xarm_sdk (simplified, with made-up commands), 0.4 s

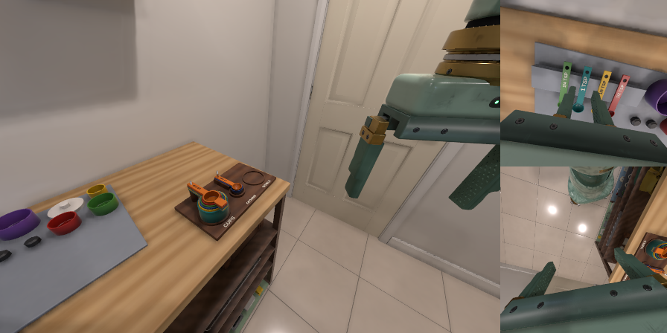R 383 -150 278, 0 0 -100, 0 100 0, 110. L 228 788 72, 0 -1 -100, 83 -56 1, 30. Base. Camera 207 14 413, 82 13 -55, 15 -99 0
right.set_servo_cartesian([383.3, -149.5, 278.3, 180.0, -0.1, -180.0])
right.set_gripper_position(850)
left.set_servo_cartesian([227.7, 788.4, 72.3, 179.6, 0.3, 56.2])
left.set_gripper_position(231)
base.move(0.0, 0.0, 0.0)

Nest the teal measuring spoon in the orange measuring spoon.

right.set_servo_cartesian([383.4, -149.5, 278.2, 180.0, -0.1, -180.0])
left.set_servo_cartesian([229.9, 792.0, 66.3, 179.8, 0.1, 56.2])
base.move(0.1, -0.1, 0.0)
